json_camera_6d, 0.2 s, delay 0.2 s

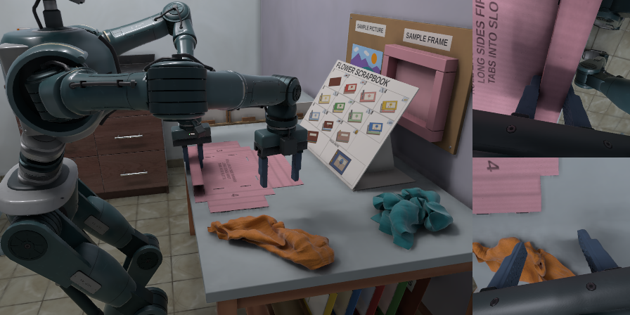R 101 48 895, 2 91 42, 93 -16 32, 70. L -127 21 1159, 4 91 41, -98 12 -16, 29. Base. Camera 503, -2 -91 -41
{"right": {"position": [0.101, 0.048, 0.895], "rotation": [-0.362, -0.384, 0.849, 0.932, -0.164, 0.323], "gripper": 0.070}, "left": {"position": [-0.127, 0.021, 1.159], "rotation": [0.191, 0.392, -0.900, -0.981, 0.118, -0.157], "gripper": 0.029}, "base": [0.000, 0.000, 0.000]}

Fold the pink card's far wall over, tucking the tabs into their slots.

{"right": {"position": [0.119, 0.019, 0.987], "rotation": [-0.299, -0.395, 0.869, 0.954, -0.116, 0.276], "gripper": 0.070}, "left": {"position": [-0.128, 0.028, 1.164], "rotation": [0.194, 0.389, -0.901, -0.981, 0.105, -0.166], "gripper": 0.024}, "base": [0.000, 0.000, 0.000]}
